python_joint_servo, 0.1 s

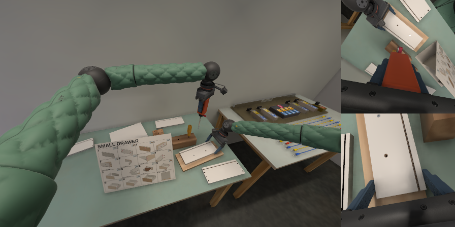R joints 72 56 -104 94 -69 56 -88, 702 -314 36, -19 46 -87, 93 37 0, 100. L joints 92 11 -89 95 92 -91 130, 708 -190 393, 0 1 -100, -71 71 0, 42. Torso joints 827. Base. Camera 153 -7 798, 78 0 -63, 0 -100 0
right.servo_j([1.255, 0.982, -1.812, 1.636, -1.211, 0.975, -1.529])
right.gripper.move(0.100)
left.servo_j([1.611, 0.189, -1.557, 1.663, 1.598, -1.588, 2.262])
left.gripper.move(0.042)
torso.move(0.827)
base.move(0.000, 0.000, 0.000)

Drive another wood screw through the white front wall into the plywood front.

right.servo_j([1.257, 0.982, -1.813, 1.638, -1.212, 0.976, -1.524])
right.gripper.move(0.090)
left.servo_j([1.569, 0.143, -1.586, 1.657, 1.555, -1.553, 2.302])
left.gripper.move(0.032)
torso.move(0.826)
